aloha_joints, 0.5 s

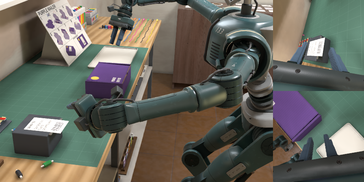R joints 116 42 -114 83 -58 61 -28, 571 -176 151, 23 41 -88, 87 -49 0, 28. L joints 103 78 -114 55 -13 69 -158, 528 531 139, 64 -66 -39, -52 0 -85, 56. Torso joints 291. Base. Camera 235 1382 615, 13 -90 -41, -99 -16 3
[1.800, 1.364, -1.992, 0.961, -0.227, 1.200, -2.751, 0.51, 2.023, 0.740, -1.988, 1.456, -1.010, 1.067, -0.488, 0.26, 0.291, 0.000, 0.000, 0.000]

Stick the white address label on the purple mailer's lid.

[1.674, 1.325, -1.974, 0.953, -0.109, 1.141, -2.885, 0.42, 2.022, 0.740, -1.988, 1.455, -1.010, 1.067, -0.489, 0.26, 0.291, 0.000, 0.000, 0.000]
